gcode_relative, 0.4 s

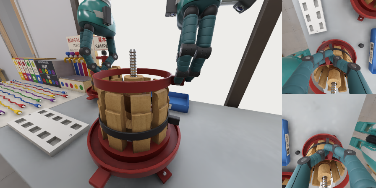R 389 64 211, -13 -2 -99, -93 -34 12, 0, tips 0 -7 144, 12 -3 141, -12 14 147. L 367 273 211, -14 0 -99, 98 -15 -13, 0, tips 0 6 143, 12 2 142, -12 -14 147. Base. Head 30 23. Camera 189 46 249, 80 46 -38, 49 -87 0

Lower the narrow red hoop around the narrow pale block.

T1 G91 G1 X-0.8 Y-1.5 Z-19.7 A0.2 B-0.4 C-0.8 S0.0
T2 G91 G1 X1.2 Y-1.1 Z-18.7 A-0.2 B-0.7 C-0.2 S0.0
T2 M100 (thumb) 0.0 1.2 1.1
T2 M100 (middle) 0.0 1.5 -1.4
